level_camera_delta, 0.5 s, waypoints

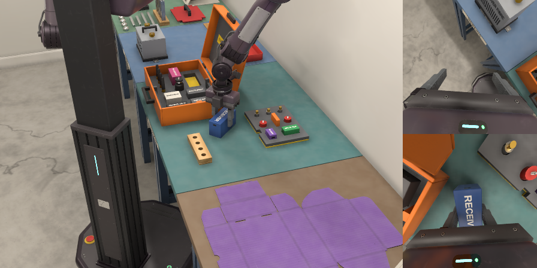R 46 981 1509, 0 100 0, 85 0 -52, 48. L -474 847 1944, 14 94 31, 91 0 -42, 110. Base. Camera 1817, -2 57 82, 100 3 0

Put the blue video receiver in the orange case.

R491422495500494500490 L500500500 B500500500
